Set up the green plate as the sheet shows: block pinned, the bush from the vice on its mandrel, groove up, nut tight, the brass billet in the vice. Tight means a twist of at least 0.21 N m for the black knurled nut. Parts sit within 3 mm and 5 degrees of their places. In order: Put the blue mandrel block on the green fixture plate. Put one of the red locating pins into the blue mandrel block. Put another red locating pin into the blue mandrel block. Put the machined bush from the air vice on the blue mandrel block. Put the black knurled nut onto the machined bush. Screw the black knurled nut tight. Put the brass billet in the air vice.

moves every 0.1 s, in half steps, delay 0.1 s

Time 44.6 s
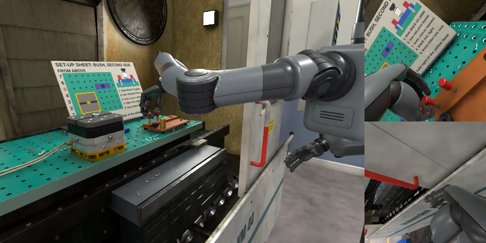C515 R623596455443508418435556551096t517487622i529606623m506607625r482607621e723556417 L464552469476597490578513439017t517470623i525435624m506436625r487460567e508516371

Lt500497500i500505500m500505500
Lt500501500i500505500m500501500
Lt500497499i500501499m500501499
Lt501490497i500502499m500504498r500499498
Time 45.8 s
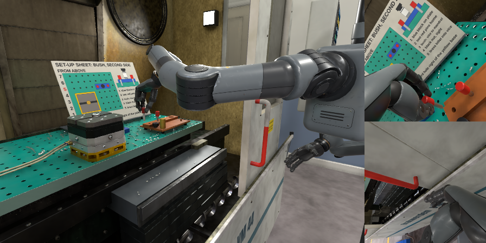C515 R624596455443508418435556551096t517487622i529606623m506607625r482607621e723556417 L459545468477597489578512439010t517467623i525439624m506441625r487460561e508513372

L416512475t501486496i499507498m500507497r500499498
L441518482500500500500
L470524490r500499499
L492520497r500499499
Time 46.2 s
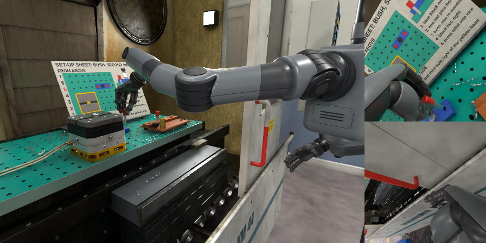C515 R623596455443508418435557551096t517487622i529606623m506607625r482607621e723556417 L439547462479597488579510439009t517467623i525439625m506442624r487459558e508515374

L500510500
hold
hold
hold
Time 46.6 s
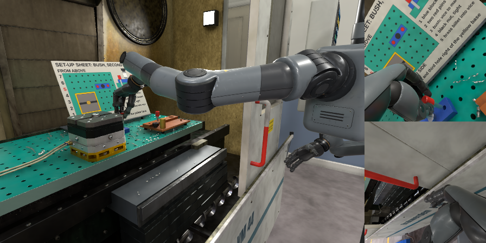C515 R623596455443508418435557551096t517487622i529606623m506607625r482607621e723556417 L438550462478597488579510439009t517466623i525439625m506442624r487458557e508515374

L500504500502500500500
L500508498504500497500
L500510498504500497500
L500510500
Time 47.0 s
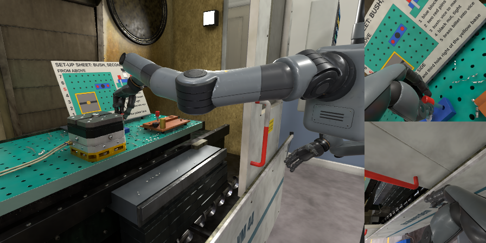C515 R624596455443508418435556551096t517487622i529606623m506607625r482607621e723556417 L438551462479597490579511439009t517466623i525439625m506442624r487458557e508516373

L500510500
L500508500
L500504500
L500502500
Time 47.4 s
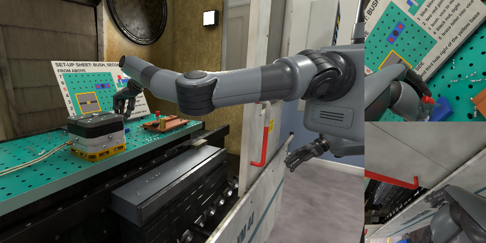C515 R623596455443508418435556551096t517487622i529606623m506607625r482607621e723556417 L438553462479597490579511439009t517466623i525439625m506442624r487458557e508516373

hold
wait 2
L500502500
L500508500
L500510498
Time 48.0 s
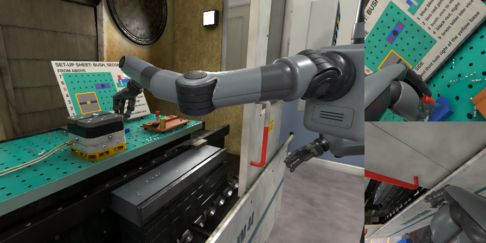C515 R623596455443508418435556551096t517487622i529606623m506607625r482607621e723556417 L438553462479597490579511439009t517466623i525439625m506442624r487458557e508517373

L500510498
L502510498
L502510500
L500510500
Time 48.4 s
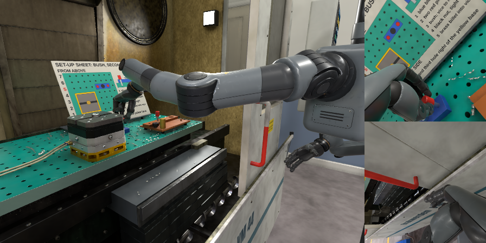C515 R623596455443508418435556551096t517487622i529606623m506607625r482607621e723556417 L438556461479597490579511439009t517466623i525439625m506441625r487458557e508517372

L500510500
L500510500
L500510500
L500510498
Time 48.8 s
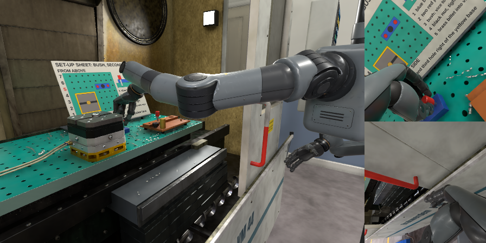C515 R624596455443508418435556551096t517487622i529606623m506607625r482607621e723556417 L438558461479597490579511439009t517466623i525439625m506442625r487458557e508518372

L500510498
L500510500
L500510500
hold
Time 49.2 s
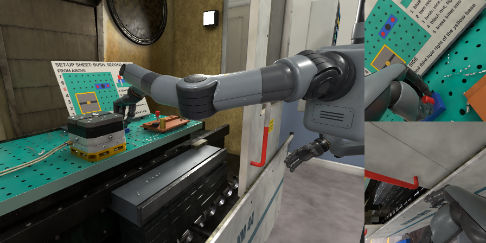C515 R624596455443508418435556551096t517487622i529606623m506607625r482607621e723556417 L438560461479597490579511439009t517466623i525439625m506442625r487458557e508519372

Li499508497r500499500
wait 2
Lt500493498i500504499m500503499
Lt501500500i500500501m500501500r500501500
Lt500501500i500499500m500499500
Lt500501500i500499500m500498500
Lt500502500i500498500m500498500
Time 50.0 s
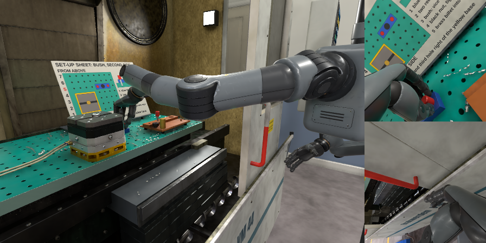C515 R624596455443508418435556551096t517487622i529606623m506607625r482607621e723556417 L438561461479597490579511439012t517468623i525438625m506440625r487458557e508519372

Lt500503500i500497500m500497500
Lt500506500i501494500m500493500r500501504
Li500496500r500502506
Lr500502506
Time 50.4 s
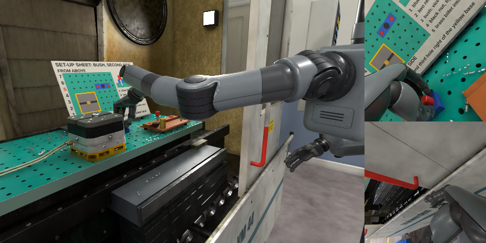C515 R623596455443508418435556551096t517487622i529606623m506607625r482607621e723556418 L438561461479597490579511439022t517473623i525433625m506435625r487459559e508519372

Lr500501505
L500492500r500500504
L500482500502498500500
L502464502502494500500
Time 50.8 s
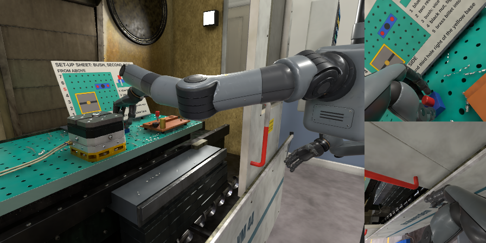C515 R623596455444508418435557551096t517487622i529606623m506607625r482607621e723556418 L438560461479597491579511440025t517474623i525432625m506432625r487460566e508519372

L506444503502488500500r500500501e497486506
L520432511504484499500e496486513
L541432523504482499500
L561444534504482499500
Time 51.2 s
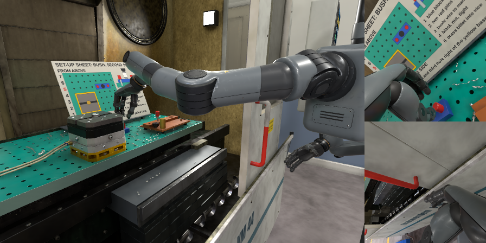C515 R623596455444508418435557551096t517487622i529606623m506607625r482607621e723556418 L441548463480598491584512448026t517475623i525432625m506432625r487460567e508516373

L572462541504482497500
L579480546502484498500
L583492545502486500500
L578498542502486500500e499514536
